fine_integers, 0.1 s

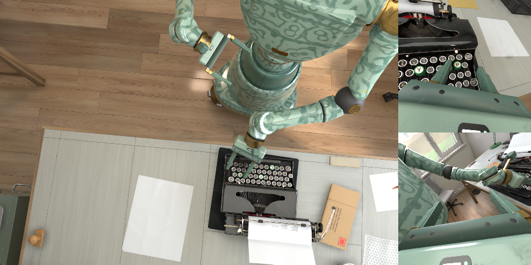R 275 -112 283, 12 96 -26, 95 -19 -27, 110. L 569 24 84, 82 -6 -57, -8 -100 0, 60. Base. Camera 709 -72 1384, -16 -7 -98, -38 92 0
27514,-11216,28250,-16250,-10760,-9714,11000,56852,2406,8359,27514,-1021,14351,5967,0,0,0

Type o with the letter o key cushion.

27536,-11213,28244,-16250,-10764,-9722,11000,56787,2341,9840,27506,-1024,14325,5967,4,-1,0
